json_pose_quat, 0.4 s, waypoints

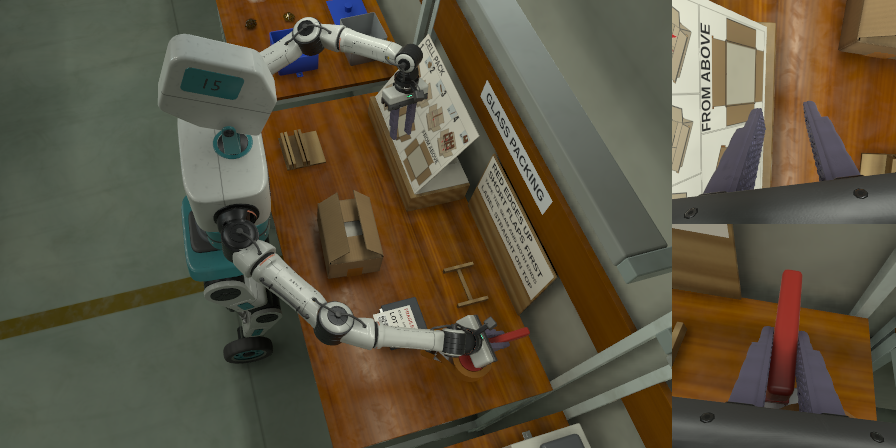R 715 -554 963, 74 8 -66, 10 -100 0, 22. L 572 91 1109, 0 -21 -98, -97 -25 5, 41. Base. Camera 102 -884 2454, 14 46 -88, 98 -20 5
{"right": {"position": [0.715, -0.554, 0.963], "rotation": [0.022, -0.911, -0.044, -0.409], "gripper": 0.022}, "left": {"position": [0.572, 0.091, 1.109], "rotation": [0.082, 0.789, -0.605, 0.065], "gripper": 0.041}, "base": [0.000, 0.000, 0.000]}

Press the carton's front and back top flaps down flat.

{"right": {"position": [0.714, -0.554, 0.965], "rotation": [0.020, -0.913, -0.045, -0.404], "gripper": 0.000}, "left": {"rotation": [0.082, 0.789, -0.606, 0.067]}, "base": [-0.059, 0.002, -0.098]}
